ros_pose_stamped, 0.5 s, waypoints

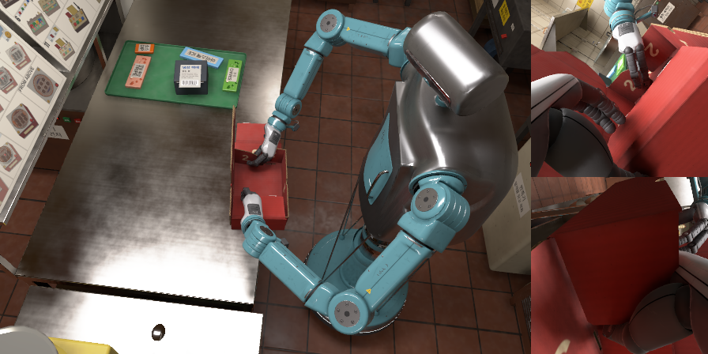R 491 -107 875, 62 20 -76, -11 98 18, 0, tips 14 41 123, 22 53 126, 4 54 125. L 482 114 932, 28 -31 -91, -12 93 -35, 61, tips 15 -8 124, 21 -84 125, 4 -84 125. Base. Camera 407 751 2115, 2 -54 -84, -99 -11 4
right_pose: {position: {x: 0.4910, y: -0.1070, z: 0.8750}, orientation: {x: -0.020, y: 0.938, z: 0.101, w: 0.332}}
right_gripper: {position: 0.0000}
right_thumb: {thumb_x: 0.0143, thumb_y: 0.0412, thumb_z: 0.1231}
right_index: {index_x: 0.0218, index_y: 0.0534, index_z: 0.1256}
right_middle: {middle_x: 0.0043, middle_y: 0.0542, middle_z: 0.1247}
left_pose: {position: {x: 0.4817, y: 0.1142, z: 0.9317}, orientation: {x: -0.084, y: 0.974, z: -0.168, w: 0.129}}
left_gripper: {position: 0.0609}
left_thumb: {thumb_x: 0.0148, thumb_y: -0.0084, thumb_z: 0.1243}
left_index: {index_x: 0.0209, index_y: -0.0845, index_z: 0.1249}
left_middle: {middle_x: 0.0039, middle_y: -0.0841, middle_z: 0.1250}
base: {forward: 0.0000, left: 0.0000, turn_left: 0.000}

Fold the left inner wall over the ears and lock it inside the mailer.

right_pose: {position: {x: 0.4900, y: -0.1092, z: 0.8655}, orientation: {x: -0.022, y: 0.936, z: 0.100, w: 0.336}}
right_thumb: {thumb_x: 0.0173, thumb_y: 0.0553, thumb_z: 0.1179}
right_index: {index_x: 0.0202, index_y: 0.0413, index_z: 0.1206}
right_middle: {middle_x: 0.0039, middle_y: 0.0504, middle_z: 0.1224}
left_pose: {position: {x: 0.4822, y: 0.1133, z: 0.9276}, orientation: {x: -0.076, y: 0.981, z: -0.132, w: 0.124}}
left_gripper: {position: 0.0542}
left_thumb: {thumb_x: 0.0153, thumb_y: -0.0097, thumb_z: 0.1242}
left_index: {index_x: 0.0209, index_y: -0.0785, index_z: 0.1249}
left_middle: {middle_x: 0.0039, middle_y: -0.0791, middle_z: 0.1250}
base: {forward: 0.0001, left: 0.0000, turn_left: 0.000}
